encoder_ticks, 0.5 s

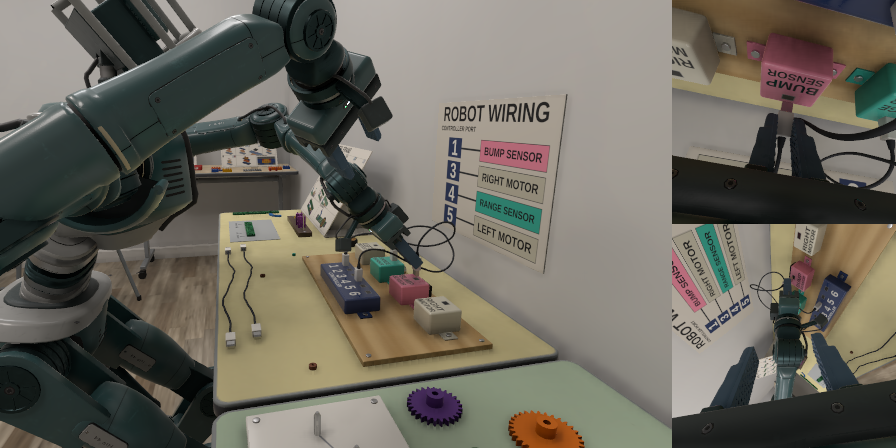R joints 107 94 -75 112 -54 74 -96, 396 -338 318, 50 61 -61, -63 -23 -74, 56. L joints 103 -18 -117 63 -108 64 -89, 572 -150 92, 66 0 -75, 1 100 0, 15. Torso joints 261. Base. Camera 221 -890 359, 25 94 -24, 97 -25 1
3268,3118,1200,3324,1433,2886,955,56,3222,1844,719,2766,814,2773,1040,15,261,0,0,2048

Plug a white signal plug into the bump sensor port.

3267,3117,1199,3324,1433,2885,955,56,3180,1850,741,2760,763,2788,1042,0,261,0,0,2048
